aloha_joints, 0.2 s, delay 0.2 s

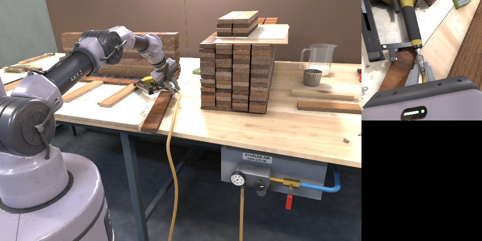R joints -48 70 38 -26 50 122, 584 547 821, 44 27 -86, 87 10 48, 19. Torso joints 17. Camera 154 -618 1259, 32 84 -43, 92 -39 -6
[-0.830, 1.217, 0.656, -0.452, 0.881, 2.122, 0.17, 0.017]

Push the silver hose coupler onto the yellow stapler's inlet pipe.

[-0.833, 1.218, 0.661, -0.418, 0.849, 2.101, 0.00, 0.017]
